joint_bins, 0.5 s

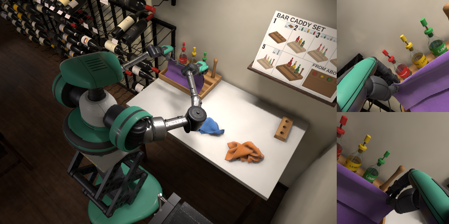R joints 82 31 -74 80 28 -58 60, 720 -115 168, 36 0 -93, 93 -2 36, 1, tips 15 35 125, 25 50 126, 6 52 127, -10 43 56, -22 42 51. L joints 60 19 -38 80 12 -64 35, 724 125 168, 37 0 -93, -93 0 -37, 0, tips 15 -38 125, 24 -51 126, 6 -52 126, -10 -43 56, -22 -42 51. Torso joints 237. Base. Camera -306 -697 1169, 49 41 -77, 63 -78 -1

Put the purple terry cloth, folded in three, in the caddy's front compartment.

124 109 127 88 124 152 122 0 128 128 128 128 128 128 128 128 128 128 128 128 128 128 128 136 114 125 85 125 156 124 0 128 128 128 128 128 128 128 128 128 128 128 128 128 128 128 128 128 128 128
